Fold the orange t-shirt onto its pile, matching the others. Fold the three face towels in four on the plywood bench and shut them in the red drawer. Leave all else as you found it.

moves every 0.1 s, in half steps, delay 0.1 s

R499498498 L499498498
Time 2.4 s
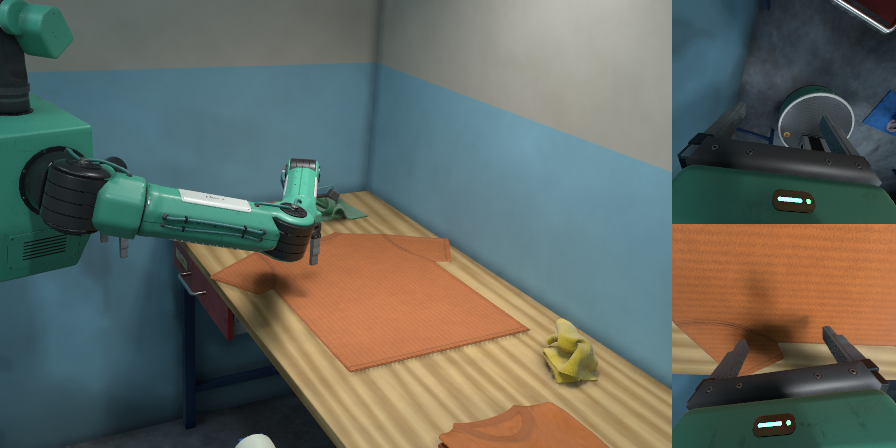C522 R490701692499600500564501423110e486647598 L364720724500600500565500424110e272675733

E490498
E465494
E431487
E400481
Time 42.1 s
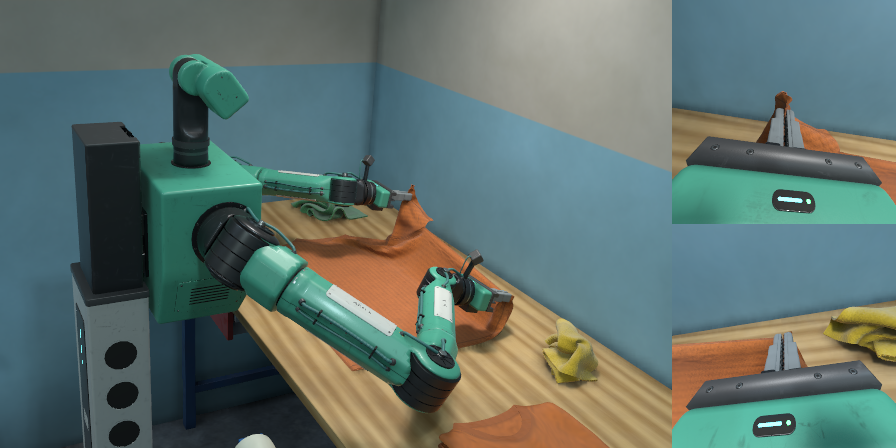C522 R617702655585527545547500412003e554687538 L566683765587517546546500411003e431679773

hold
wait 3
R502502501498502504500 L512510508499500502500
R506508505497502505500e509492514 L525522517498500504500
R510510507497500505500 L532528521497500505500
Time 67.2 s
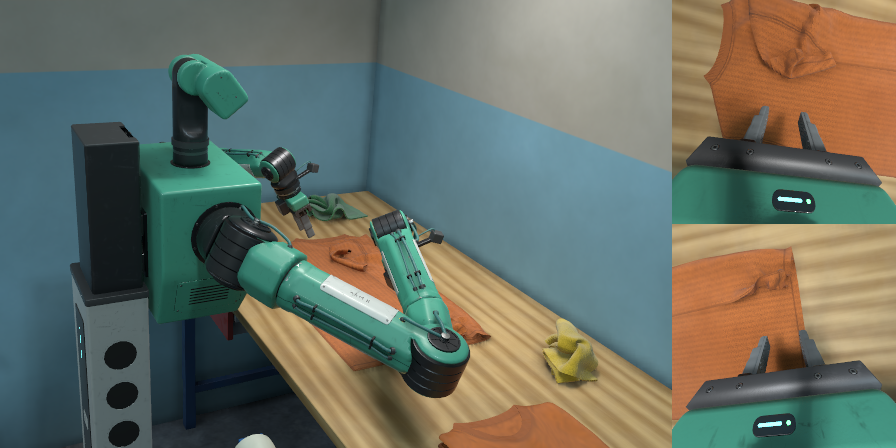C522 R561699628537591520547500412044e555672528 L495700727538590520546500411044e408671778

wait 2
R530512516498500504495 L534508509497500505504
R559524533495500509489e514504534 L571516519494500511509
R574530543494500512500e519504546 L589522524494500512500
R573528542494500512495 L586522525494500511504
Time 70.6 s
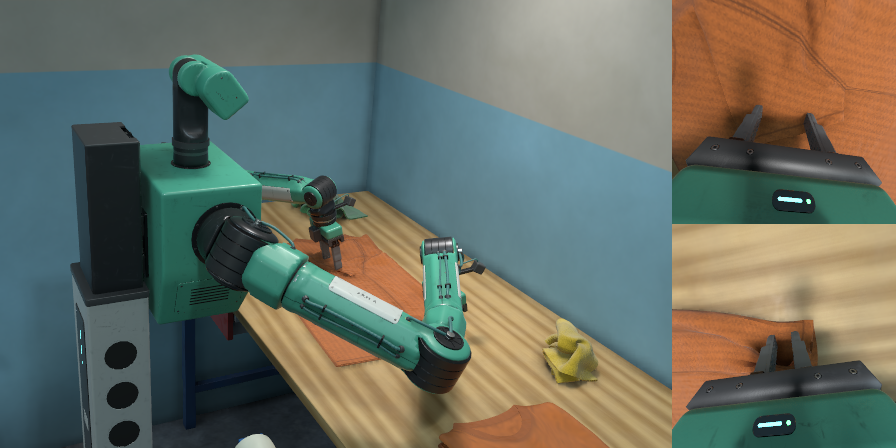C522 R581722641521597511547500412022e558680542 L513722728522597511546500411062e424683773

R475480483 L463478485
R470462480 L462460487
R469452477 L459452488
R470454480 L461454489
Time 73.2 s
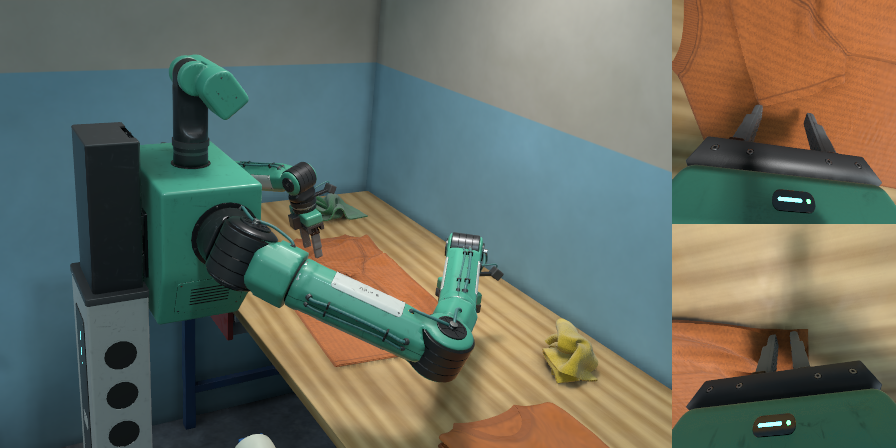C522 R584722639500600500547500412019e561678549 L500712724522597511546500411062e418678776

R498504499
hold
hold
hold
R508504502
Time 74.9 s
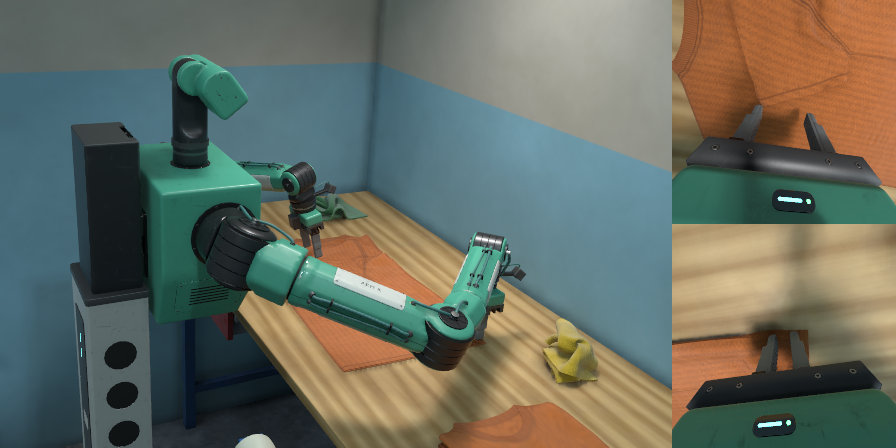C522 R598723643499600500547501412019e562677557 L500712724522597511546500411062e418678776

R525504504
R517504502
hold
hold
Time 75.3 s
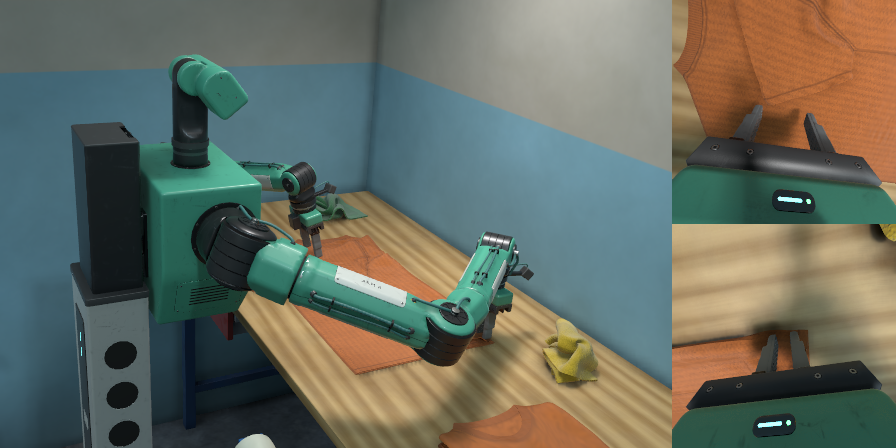C522 R603723644499600500547501412019e563676560 L500712724522597511546500411062e418678776

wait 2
R495492497
R489482494
R480484492502502496500
R470490484503502495500e497496471
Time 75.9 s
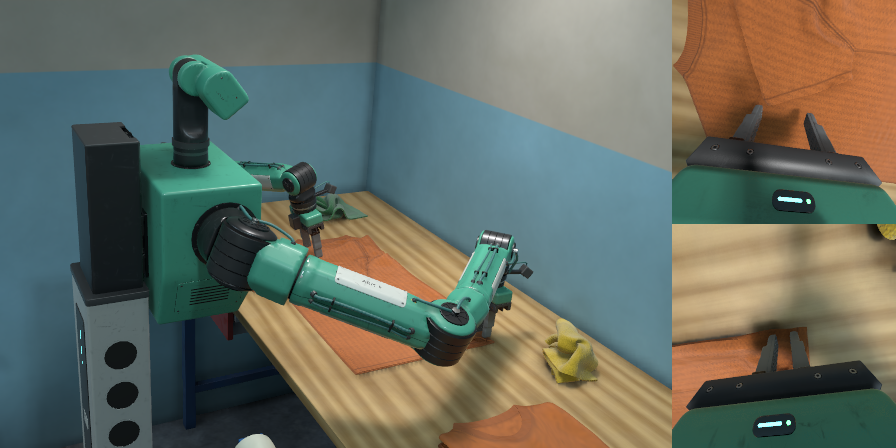C522 R602721644499600500547500412019e563676559 L500712724521597511546500411062e418678776

R463496481503500495500
R464498482503500495500
R464500483503500495500
R465498482503500495500
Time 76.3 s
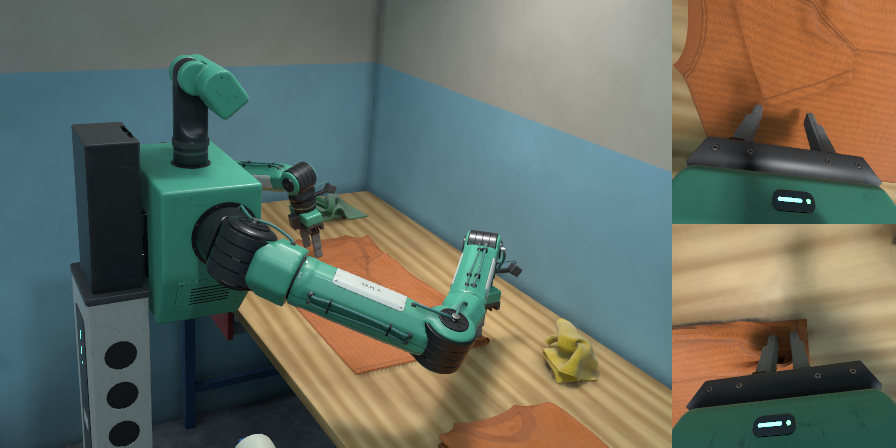C522 R595720641504600502546500411019e562676552 L500712724522597511546500411062e418678776

R463498481503500495500
R465498482503500495500
R464498483503500495500
R464500483503500495500
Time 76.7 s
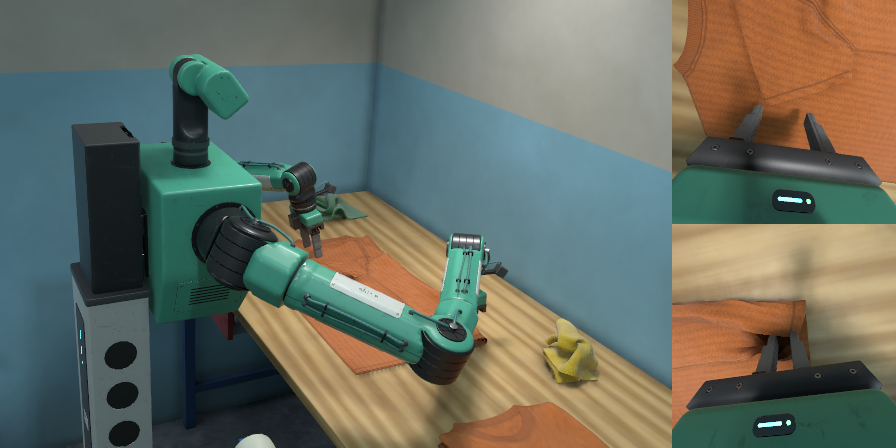C522 R588720637508600504546500411019e560677544 L500712724521597511546500411062e418678776

R465500482503500495500
R465496482503498495507
R456490477506500488500
R446482474510500480512
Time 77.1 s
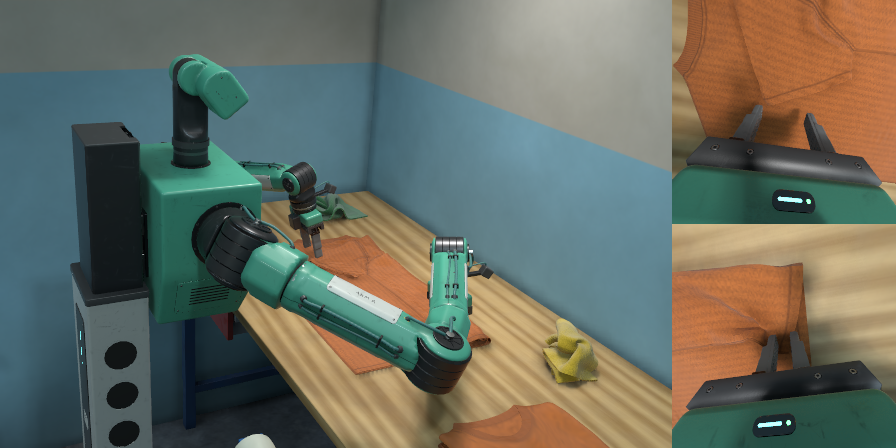C522 R580720633512599506547500411020e558678538 L500712724521597511546500411062e418678776

R441478471513500475500
R444478473514500478500
R465486484509500487500
Re499492493
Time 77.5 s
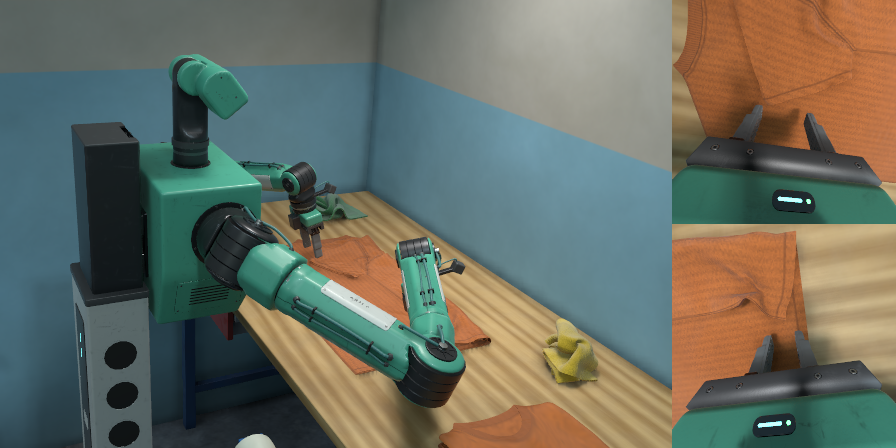C522 R569716627528595515546500411032e553677527 L500712724522597511546500411062e418678776

R497500501
hold
B499500500
B490500500
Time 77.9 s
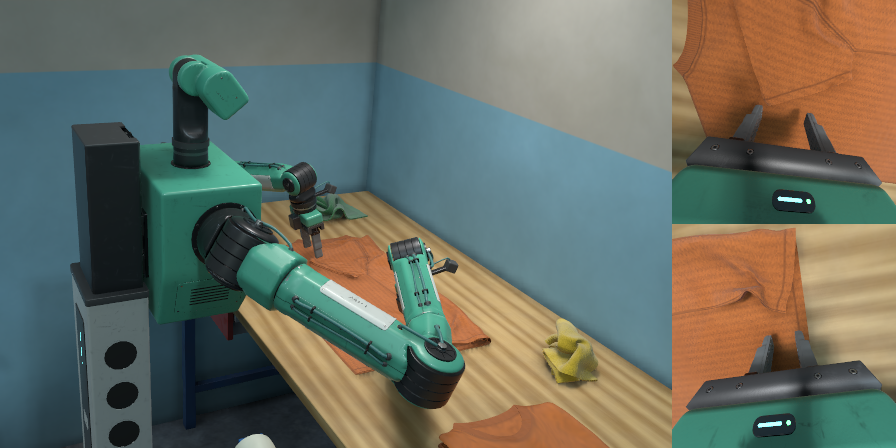C522 R567716627530594516546500411032e553676525 L500712724521597511546500411062e418678776

B476500500
B465500500
B463501500
B473501501
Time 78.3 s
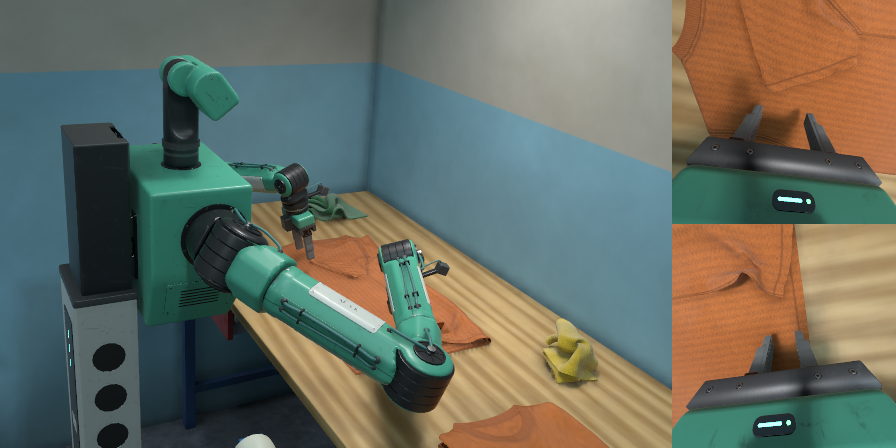C522 R559716623530594516546501411032e545676521 L492712720521597511546500411062e410678772

hold
R509506505
hold
hold
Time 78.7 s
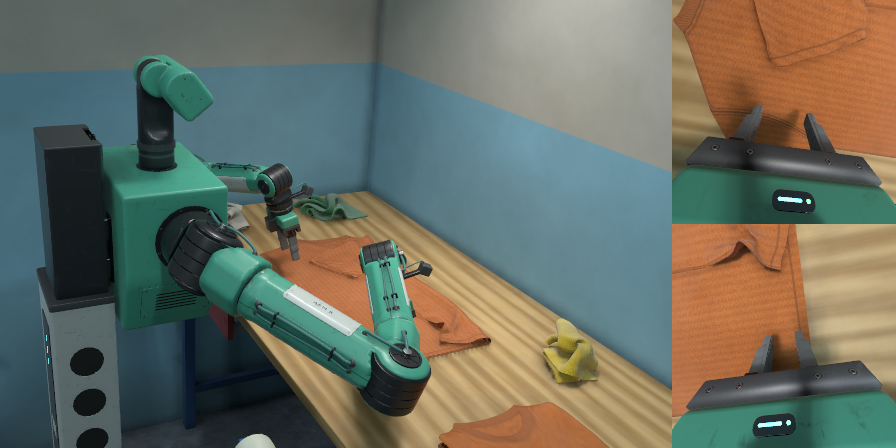C522 R553716620530594516546500411032e539676519 L486712717522597511547500411062e404679769

hold
hold
hold
hold
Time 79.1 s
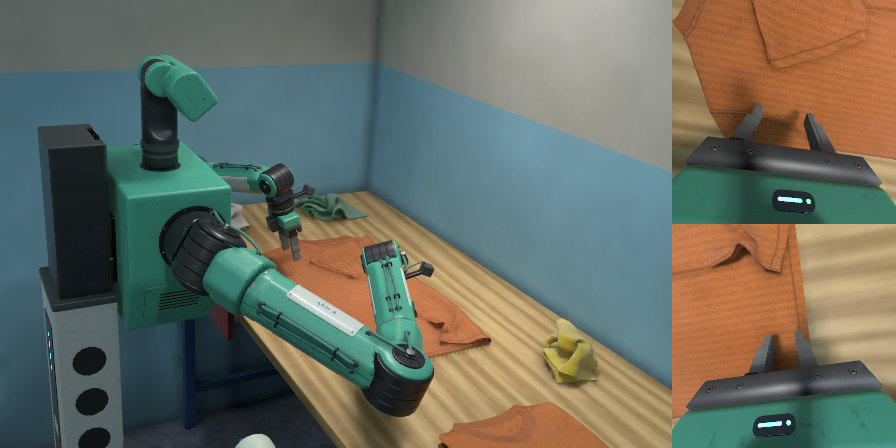C522 R553716620530594516546500411032e539676519 L486712717522597511547500412062e404678769

hold
hold
R498496499 L498496499
R498490499e501492503 L498490499e503492499
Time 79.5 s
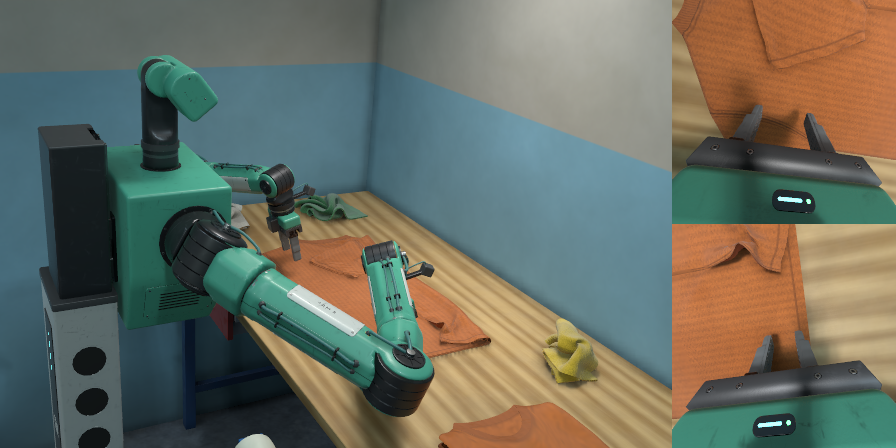C522 R553716620530594516546500411032e539676519 L486712717521597511547500412062e404678769

R498476499e501478503 L498476499e501478498
R498462499e499464502 L498464499e500464500
R498452499e501456503 L498452499e503456499
R498444499e503454504 L498444499e504454500
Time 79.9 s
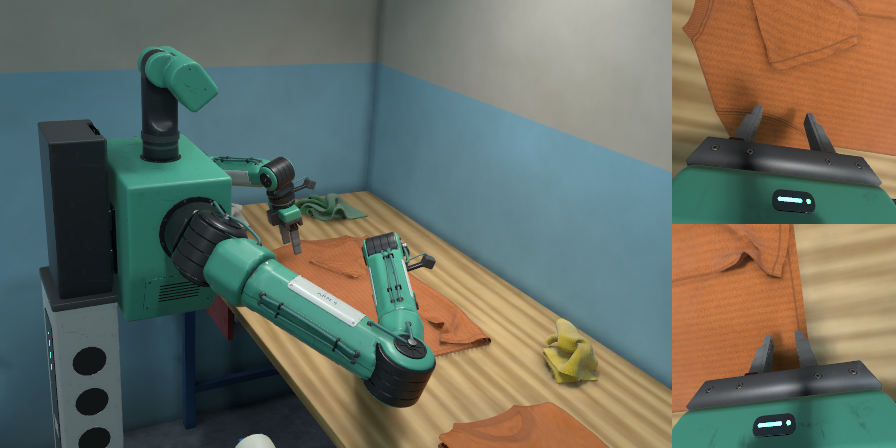C522 R553710620530594516546501411032e539671519 L486706717521597511547500411062e404674769

R498446499e503454504 L498446499e504454500
R498454499e501458503 L498454499e503458499
R498458499e499458502 L498456499e503458499
R498456499e501456503 L498454499e503456499
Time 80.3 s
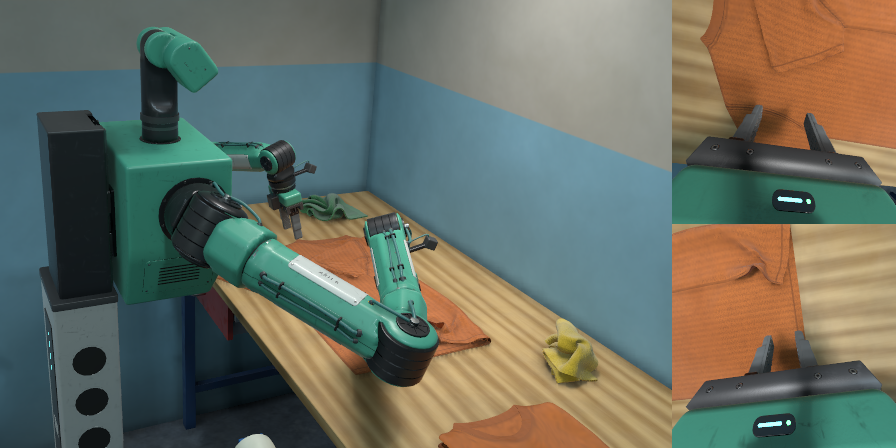C522 R553699620530594516546500411032e539662519 L486696717521597511547500412062e405664769

R498456499e501458503 L498456499e502458501
R498458499e501462503 L498460499e503462499
R498458499e501462503 L498460499e503462499
R498460499e499462502 L498460499e503462499
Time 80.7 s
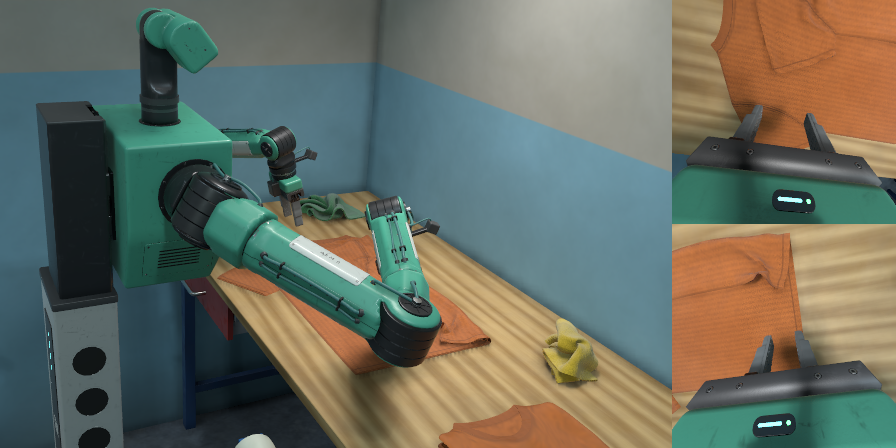C522 R553690620530594516546500411032e539652519 L486687717521597511547500412062e405655769

R498460499e499460502 L498458499e503460499
R498462499e499460502 L498460499e501460498
R498470499e497464501 L498470499e498464499
R498484499e499478502 L498484499e498478499
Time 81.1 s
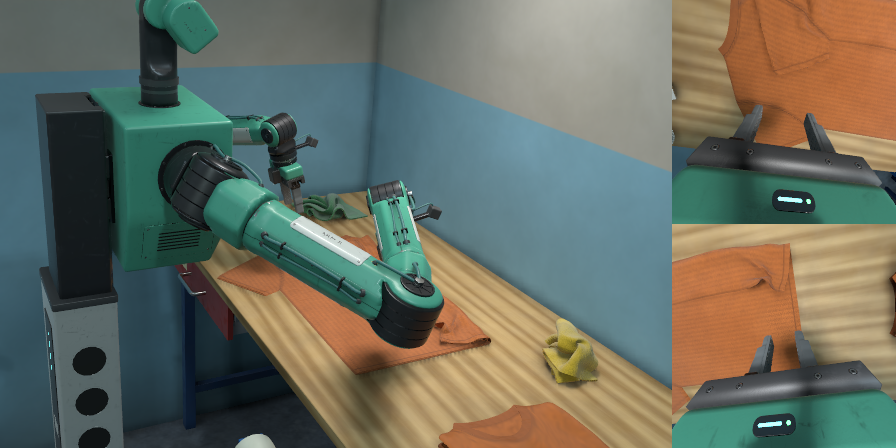C522 R553682620530594516546501411032e539644519 L486678717521597511547500411062e405646769

hold
hold
hold
hold
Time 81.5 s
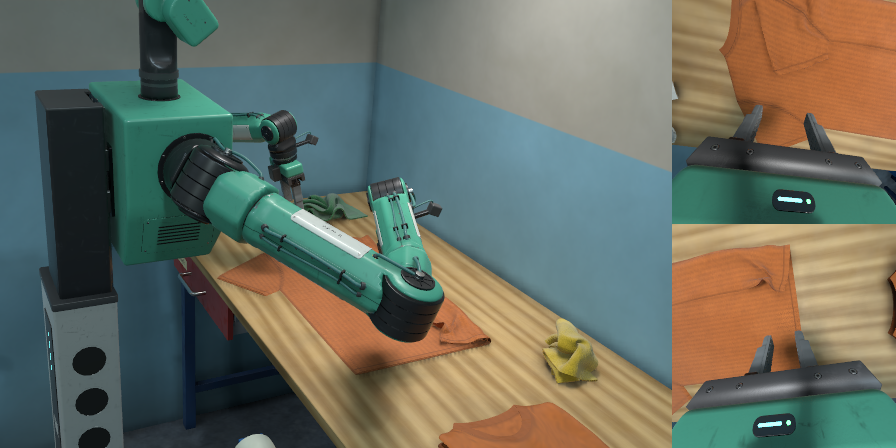C522 R554681620530594516546500411032e539641519 L486677717521597511547500411062e404643769

R495500497501500498500 L493502496501500498493
R478520486505500491500 L468524488505500491500
R459542474508500484500 L442550477509500482493
R447550468509500482500 L431558473511500479500
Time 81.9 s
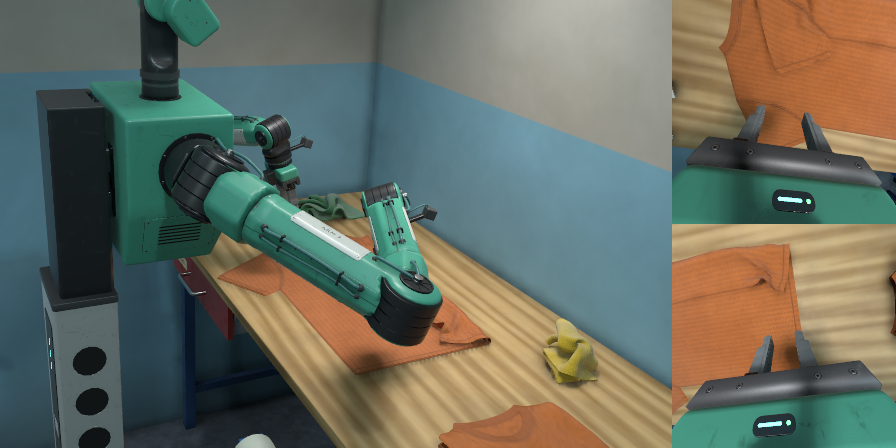C522 R551684619534592518546500411032e538642517 L482681716526596513547500412048e401644769

R448546470509500482500 L448540479508500484500
R469530482 L478518491
R492512494502500496500
L502500501
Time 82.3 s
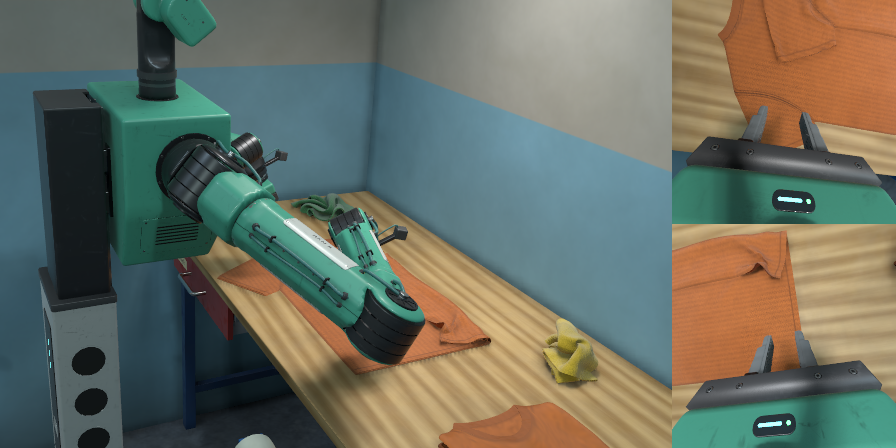C522 R543692614543588523546500411032e531646509 L473688712534592518547500411048e390646768

hold
hold
R496496498
R496496498
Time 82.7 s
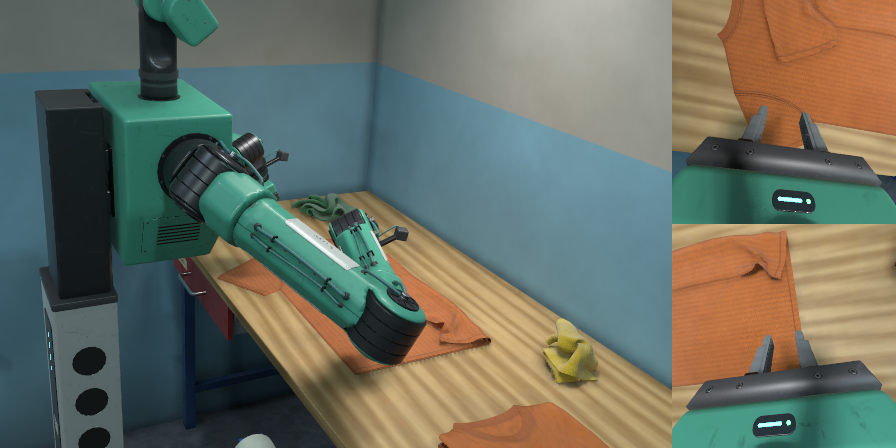C522 R543693614543588523546500411032e531646509 L473689712534592518547500412048e390646768

R496496498
hold
hold
hold
R498488499e502488501 L498488499e502488501
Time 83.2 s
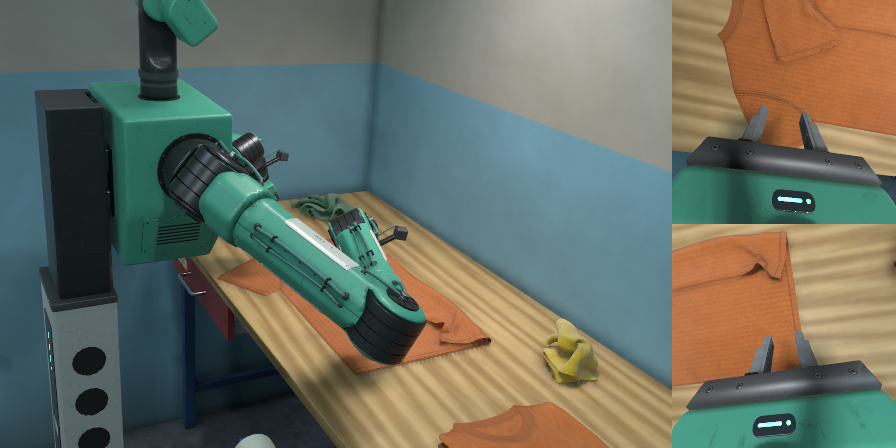C522 R543692614543588523546500411032e531646509 L474689712534592518547500412048e390646768

R498472499e502472501 L498472499e502472501
R498456499e502460501 L498456499e502460501
R498452499e502456501 L496452498e502456501
R498454499e502456501 L496454498e502456501
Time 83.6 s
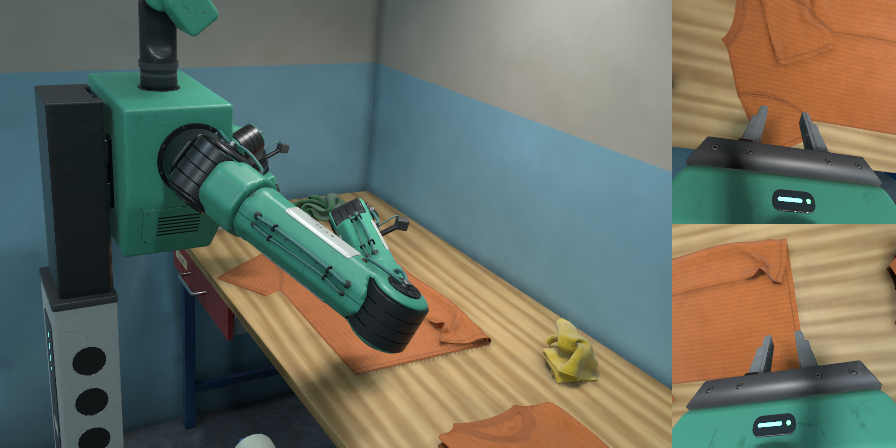C522 R543686614543588523546500411032e531640509 L474682712534592518547500411048e390641768

R498464499e499462502 L498464499e501462498
R498480499 L500480500e501478498
hold
hold
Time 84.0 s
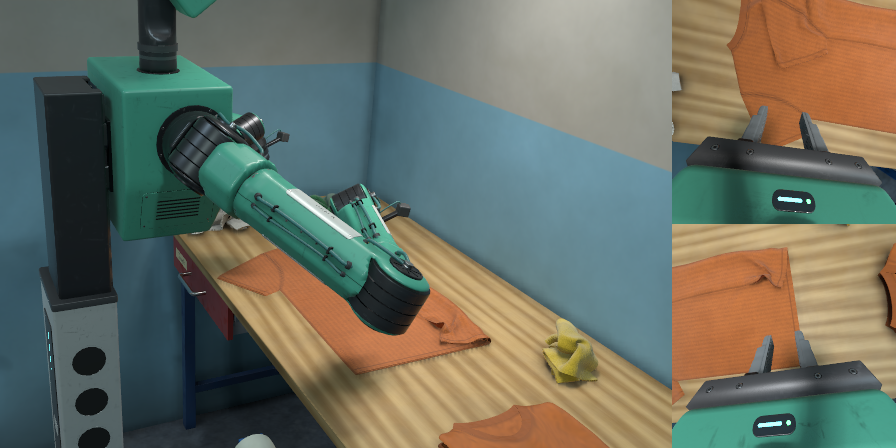C522 R543680614543588523546500411032e531633509 L473676712534592518547500412048e390633768

hold
R498498499
R496500498 L496500498500500500497
R489520494502500496500 L489524494501500498500
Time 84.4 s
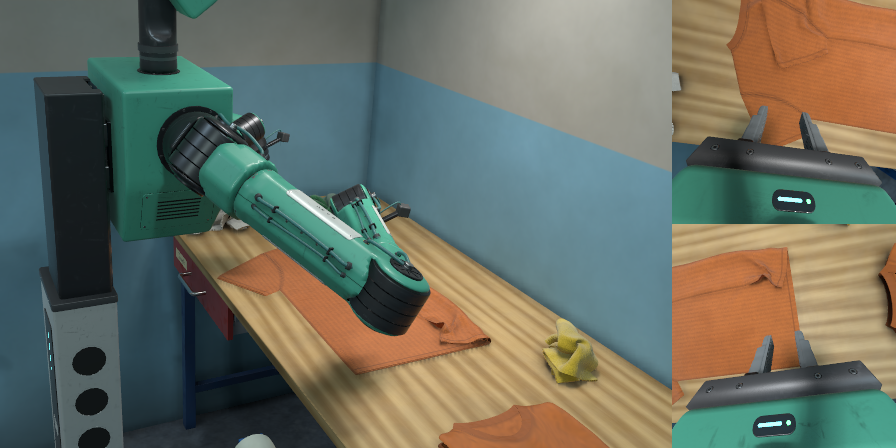C522 R543680614543588523546500411032e531633509 L474676712534592518547500411048e390633768

R481544488504500493500 L480554492502500496496
R474558484505500491500 L470570489503500495500
R473560483506498489500 L466572487504500493497
R474560484506498489500 L468570488504500493500
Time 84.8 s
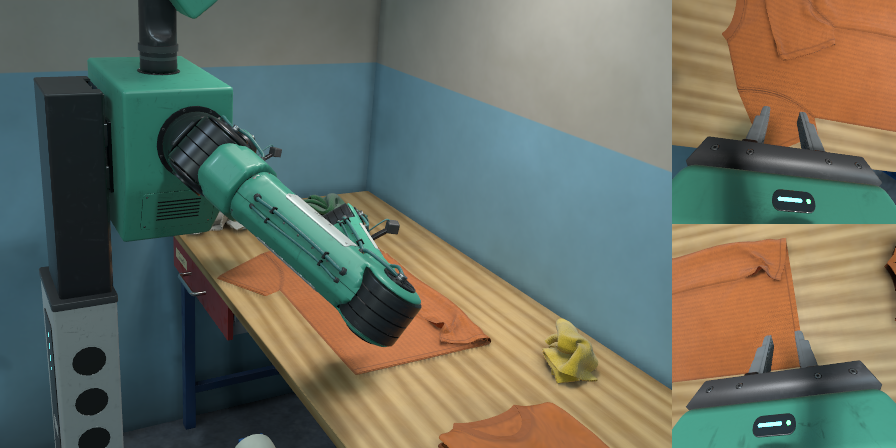C522 R539690611547585525546500411032e528636506 L469688711536591519547500412038e385636766

R474562484506500489500 L470572489503500495496
R473562486505500491500 L471572491503500495500
R473560486505500491500e480522492 L470572489501500494500
R478550486505500491500 L464558486505500491500
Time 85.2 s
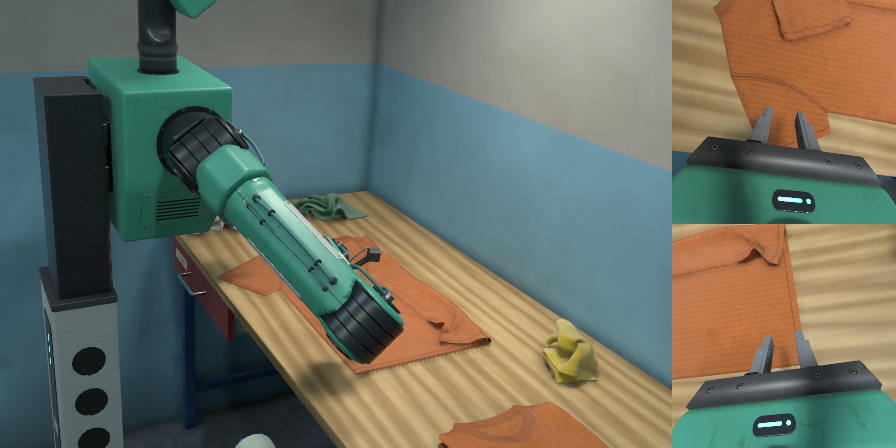C522 R534703608553580528547500412032e522642503 L463704708540589521546500411034e378641763

R481538488504500493500 L460540481507500486500
R482534491503500495500 L457530478508500484500e471512487
R482532491503500495500 L457528478508500484500
R482532491503500495500 L459528479509500482500
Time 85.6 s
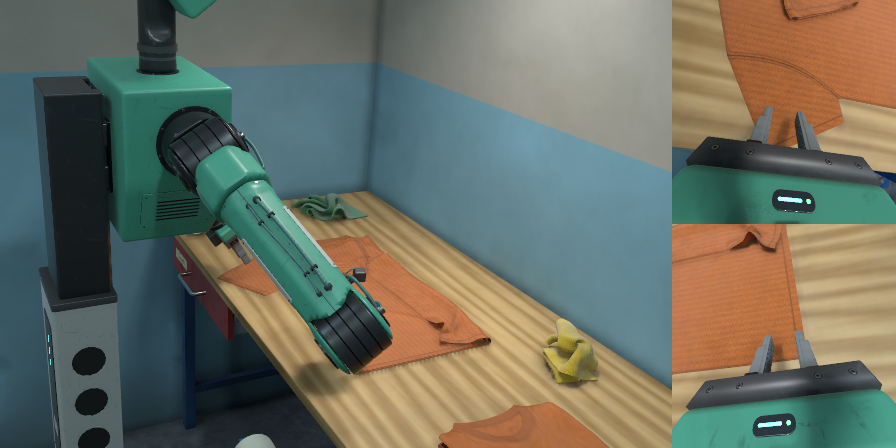C522 R530712606557577530547500411032e518646502 L455713704549583526546500411034e371644760

R484532492503500495500 L457526478509500482500
R488520494 L470518484506500489500
R493508496501500498500 L488506494
R498500499
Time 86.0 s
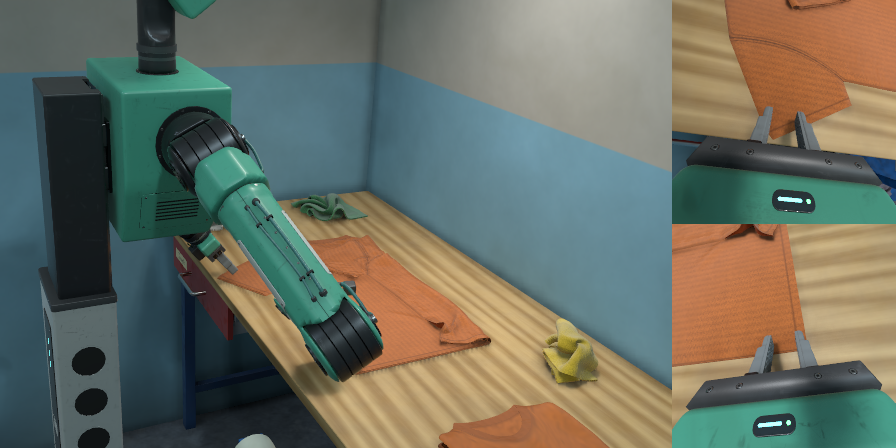C522 R527718605559574531546500411032e515649501 L447718701557577530546500411034e365647756

hold
hold
hold
R500498500
R502500501 L502500501
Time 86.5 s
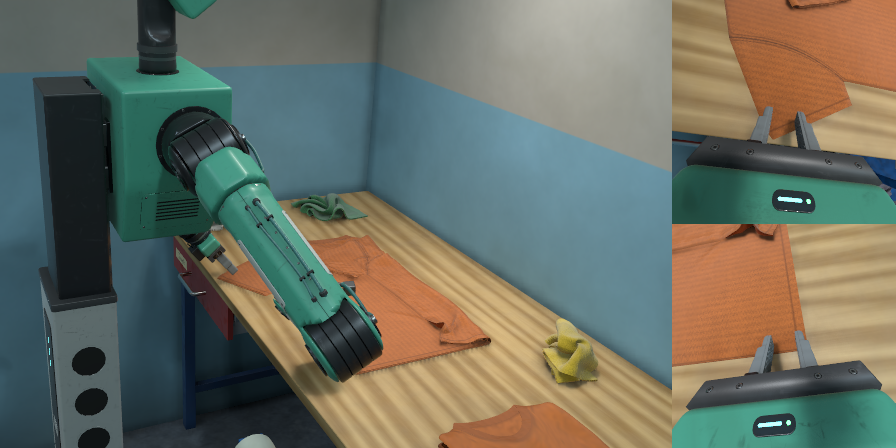C522 R527718605559574531546500411032e515649501 L448718701557577530546500411034e365647756

hold
hold
hold
R497508496 L496510498
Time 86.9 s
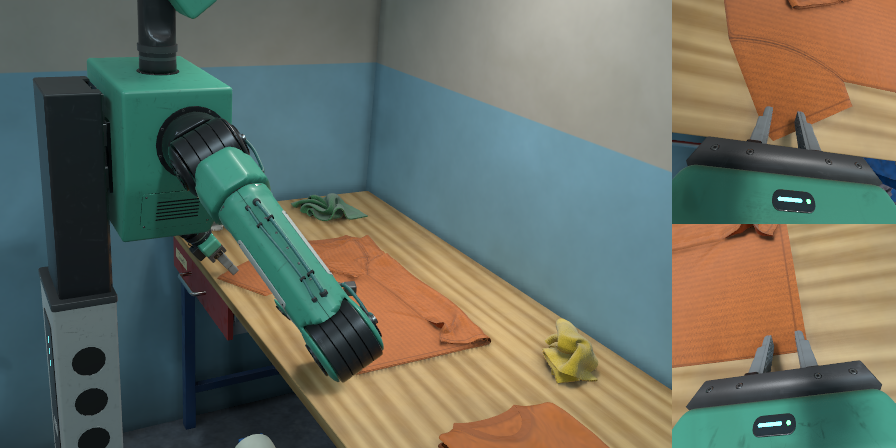C522 R527718605559574531546500411032e515649501 L448718701557577530546500411034e365648756

R499520493 L495520497
R501524494 L495526497
R500522496 L494524499
R497514496 L496514500
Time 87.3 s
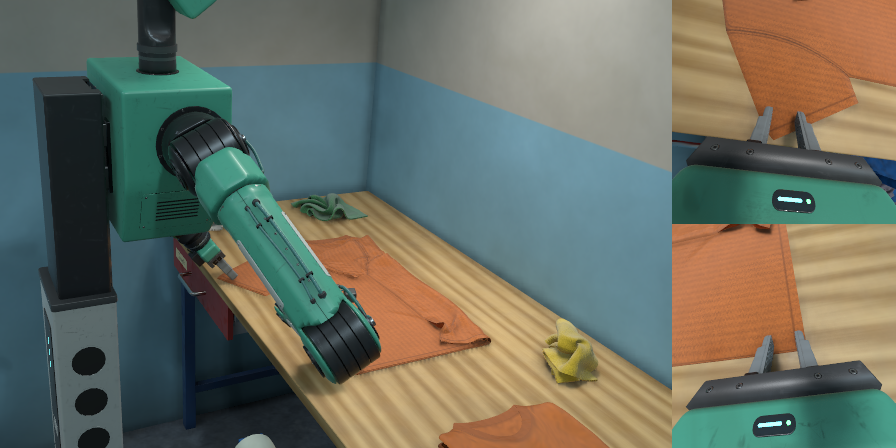C522 R528722604559574531546500411032e514650501 L447722701557577530546500411034e365649755

R497508496500500500503 L496506500500500500500
hold
R497508496499500502497
hold
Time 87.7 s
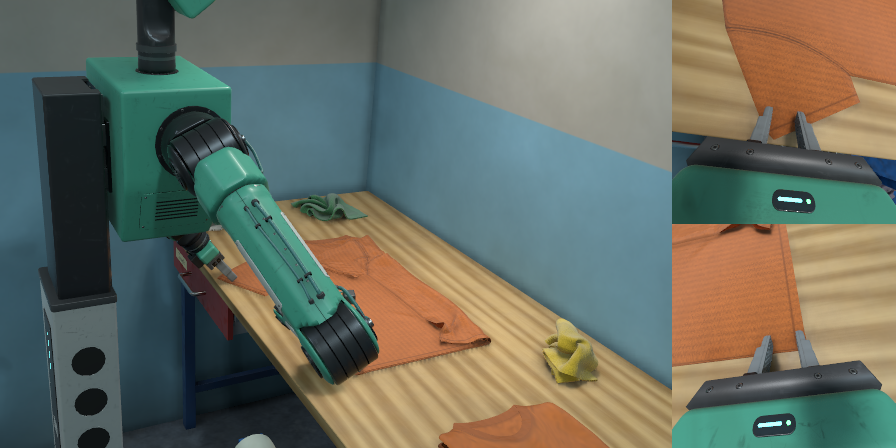C522 R528722604560573532547500411033e514650501 L447723701558576530546500411034e365649755

hold
R498508499496500503497e508500506 L498506499499500502495
R497508501496500503492 L499506497499500502490
R496508503
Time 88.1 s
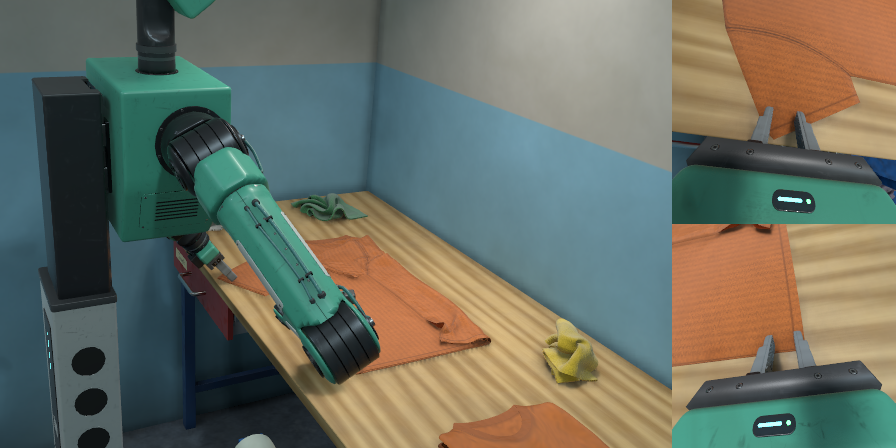C522 R528722604560574532547500412024e514650501 L447723700558576530546500411024e365649755

R495508502499500502495 L499506497499500502495
R495508502
R496508503499500502495 L499506497499500502495
R496508503
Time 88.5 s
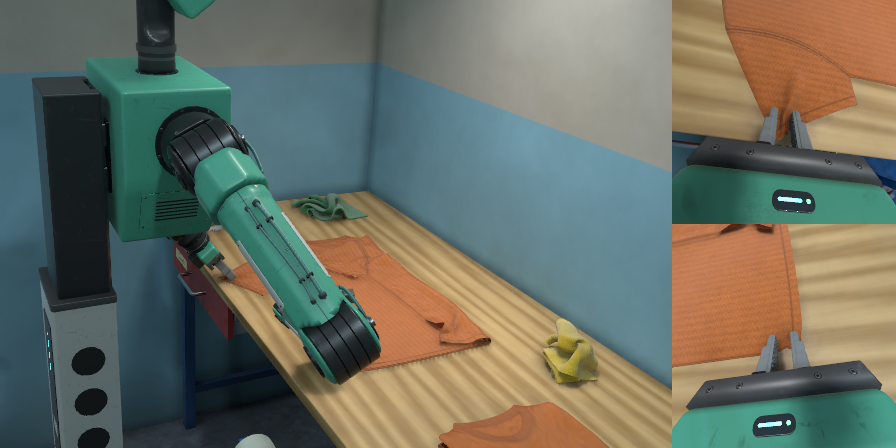C522 R527722605560573531547500411015e515651502 L447723700557576530546500411015e365650755

R496508503499500502495 L499506497499500502495
R495508504
R495508504501500503497 L499506497499500502497
R495508504 L500506496
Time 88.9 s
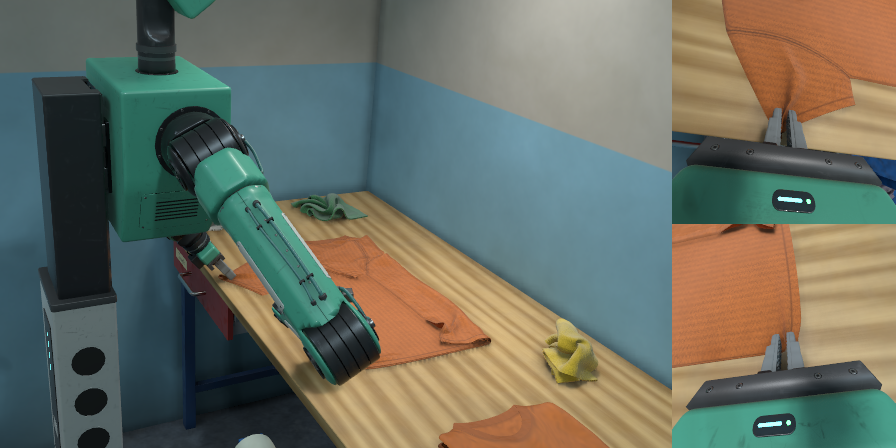C522 R527722606560573531546500411004e515652503 L448723700557576530546500411004e365650755

R495508504
R494508503 L500506496
R494508503
hold
